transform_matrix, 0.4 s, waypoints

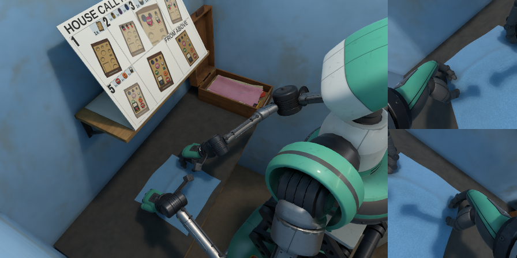R 453 190 15, 0 7 -100, 98 18 1, 27, tips 15 29 123, 23 67 124, 7 76 125, -10 40 65, -21 39 58. L 416 383 15, 1 -7 -100, -98 -18 0, 28, tips 15 -25 124, 24 -65 125, 6 -72 125, -10 -40 65, -21 -39 59. Base. Camera 28 568 912, 47 -45 -76, -72 -70 -3
right matrix: -0.184 0.983 0.000 0.453 0.980 0.183 0.073 0.190 0.072 0.013 -0.997 0.015; gripper: 0.027; thumb: 0.015 0.029 0.123; index: 0.023 0.067 0.124; middle: 0.007 0.076 0.125; ring: -0.010 0.040 0.065; little: -0.021 0.039 0.058
left matrix: 0.180 -0.984 0.015 0.416 -0.981 -0.180 -0.067 0.383 0.069 -0.002 -0.998 0.015; gripper: 0.028; thumb: 0.015 -0.025 0.124; index: 0.024 -0.065 0.125; middle: 0.006 -0.072 0.125; ring: -0.010 -0.040 0.065; little: -0.021 -0.039 0.059
base: 0.000 0.000 0.000

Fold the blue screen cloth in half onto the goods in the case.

right matrix: -0.182 0.983 -0.011 0.452 0.981 0.183 0.070 0.190 0.071 0.002 -0.997 0.009; gripper: 0.006; thumb: 0.016 0.042 0.119; index: 0.023 0.060 0.123; middle: 0.006 0.064 0.123; ring: -0.010 0.040 0.061; little: -0.020 0.040 0.054
left matrix: 0.180 -0.984 0.005 0.414 -0.981 -0.180 -0.071 0.383 0.071 0.008 -0.997 0.010; gripper: 0.003; thumb: 0.016 -0.040 0.120; index: 0.023 -0.056 0.123; middle: 0.006 -0.060 0.123; ring: -0.010 -0.040 0.061; little: -0.020 -0.039 0.055
